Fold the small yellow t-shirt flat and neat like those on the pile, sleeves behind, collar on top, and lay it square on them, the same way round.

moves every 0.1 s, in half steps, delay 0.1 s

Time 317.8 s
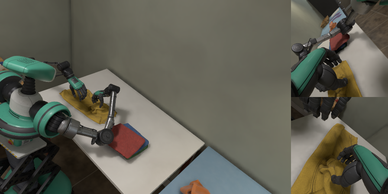C538 R464778566493600496421497562047t515516625i521578625m504578625r487578622l473580609e487769481 L433757548518598495422517560047t515484625i521422625m504422625r487422622l472420609e337745603

R512466518504500498500
R516468524504500496500
R522468530504500496500
R524470532
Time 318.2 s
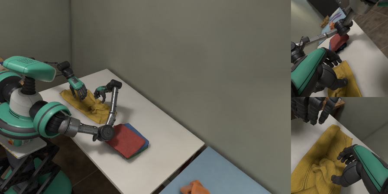C538 R467771570495600498421497562047t515516625i521578625m504578625r487578622l473580609e487766486 L433757548518598495422517560047t515484625i521422625m504422625r487422622l472420609e337745603

R526472534504500498500
R526474536
R524478534504500496500
R522480532
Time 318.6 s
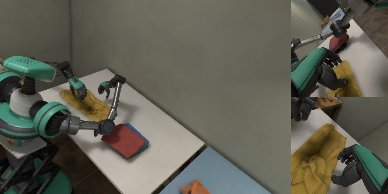C538 R473765577496600500421496561047t515516625i521578625m504578625r487578622l473580609e487762494 L433757548518598495422517560047t515484625i521422625m504422625r487422622l472420609e337745603

R520482528
R512488516
hold
R500500498
